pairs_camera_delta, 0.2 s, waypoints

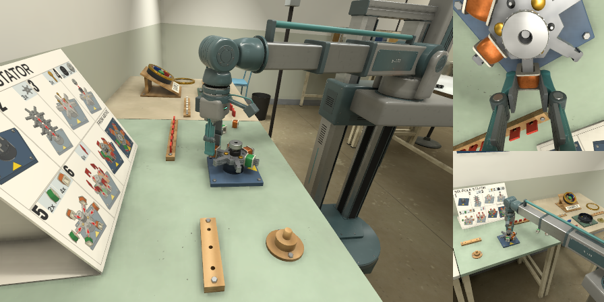R -35 -11 646, -8 88 47, -38 41 -83, 25. Camera 1204, 7 -88 -47

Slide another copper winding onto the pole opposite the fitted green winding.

position x=+7 y=+2 z=-2 grip=-25
